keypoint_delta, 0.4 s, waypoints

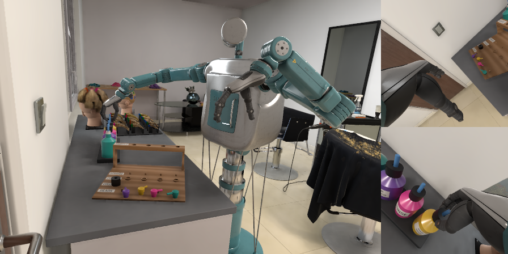R -447 323 1413, 0 100 0, -92 0 -38, 27, tips 15 27 124, 24 68 125, 7 69 125. L 140 138 722, 0 100 0, 93 0 36, 96, tips 15 12 123, 21 -106 124, 4 -106 125. Base. Camera 476, 1 24 97, 100 -6 0

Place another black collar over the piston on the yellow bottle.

R499500501488500470515500529t502523492i498488496m500488496 L500500500 B500500500
